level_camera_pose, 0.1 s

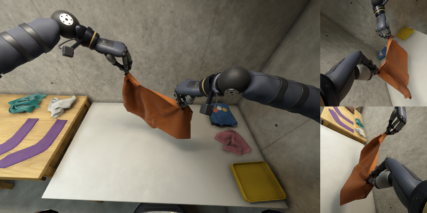R 86 373 343, -3 98 19, -82 -14 56, 0, tips 15 37 125, 21 52 126, 6 51 125, -13 47 122, -27 49 109. L -144 289 456, 20 96 18, -98 20 -1, 0, tips 12 -44 124, 22 -49 125, 5 -50 127, -13 -47 121, -28 -49 109. Base. Head 0 49. Camera 836, 0 75 66, 100 0 0
R522593336497598519418486556000t500500500i500500500m500500500r500500500l500500500 L464572364520596518402520499000t500500500i500500500m500500500r500500500l500500500 B500500500 E500500

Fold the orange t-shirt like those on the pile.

R521593336497598519418486556000t505539479i497477489m499489494l500501500 L463572364520596518402521499000t508465480i497522490m500513493 B500500481
